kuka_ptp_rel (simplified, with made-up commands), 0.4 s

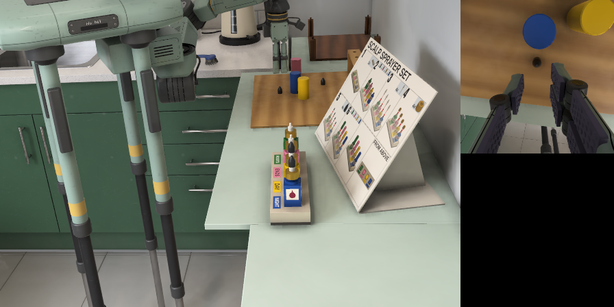R joints -69 106 62 119 -119 -105 140, 584 28 1003, 0 0 -100, -32 -95 0, 30. Torso joints 604. Base. Camera -245 -1577 1585, 33 83 -44, 91 -40 -7

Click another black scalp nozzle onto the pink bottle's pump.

PTP_REL {A1 -0.75, A2 -2.83, A3 4.05, A4 3.91, A5 3.95, A6 3.13, A7 -0.67}
